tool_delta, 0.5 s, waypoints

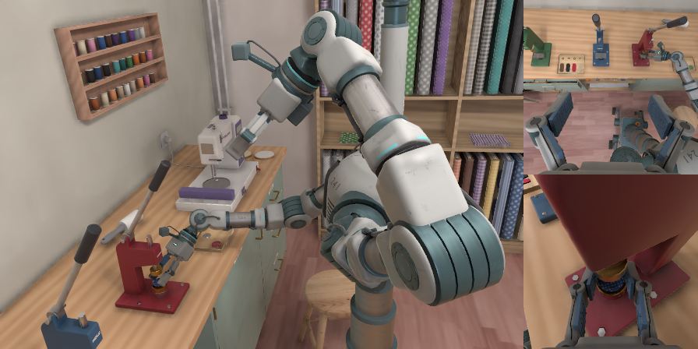R -377 801 1018, -58 54 -61, -72 1 70, 36. L -49 237 645, -65 73 21, 28 -2 96, 96. Base. Camera 881, -3 42 91, 100 7 0

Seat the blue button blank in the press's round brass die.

R495500503500499500510 L500500500500500500500 B500500500
